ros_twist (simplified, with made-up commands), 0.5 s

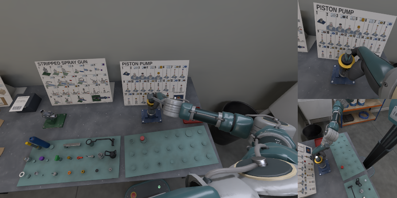R 510 -146 146, 20 43 -88, 89 -46 -2, 37, tips 14 21 124, 25 73 126, 7 73 125, -10 43 56, -22 42 51. Base. Head -15 55. Camera 122 -24 783, 55 -15 -82, -26 -97 0

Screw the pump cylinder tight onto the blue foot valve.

twist: {linear: {x: 0.000, y: 0.005, z: 0.002}, angular: {x: -0.02, y: -0.01, z: -1.79}}
gripper: {position: 0.022}
thumb: {thumb_x: 0.002, thumb_y: 0.000, thumb_z: -0.002}
index: {index_x: 0.000, index_y: 0.000, index_z: 0.000}
middle: {middle_x: 0.000, middle_y: 0.000, middle_z: 0.000}
ring: {ring_x: 0.000, ring_y: 0.000, ring_z: 0.000}
little: {little_x: 0.000, little_y: 0.000, little_z: 0.000}
cmd_vel: {linear: {x: 0.000, y: 0.000}, angular: {z: 0.000}}
head: {pan: 0.00, tilt: 0.00}
